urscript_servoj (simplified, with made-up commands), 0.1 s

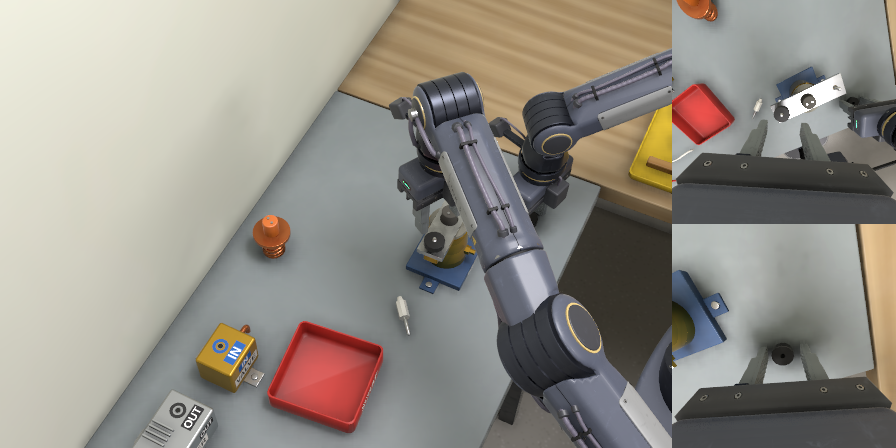R joints 71 27 69 115 -53 64 -130, 373 -334 13, 1 0 -100, -44 -90 0, 46. L joints -37 69 39 29 -47 104 -168, 490 -185 172, 0 0 -100, -66 -75 0, 46. Torso joints 440. Camera 348 628 1291, 20 -55 -81, -95 -30 -3
right: servoj([1.2410, 0.4776, 1.2004, 2.0119, -0.9175, 1.1109, -2.2741])
right: rq_move(149)
left: servoj([-0.6539, 1.2061, 0.6813, 0.5044, -0.8284, 1.8160, -2.9241])
left: rq_move(148)
set_torso([0.440])

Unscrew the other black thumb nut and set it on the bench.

right: servoj([1.2593, 0.4650, 1.2380, 2.0027, -0.8972, 1.1362, -2.2819])
left: servoj([-0.6387, 1.2000, 0.6837, 0.5501, -0.8335, 1.7884, -2.9420])
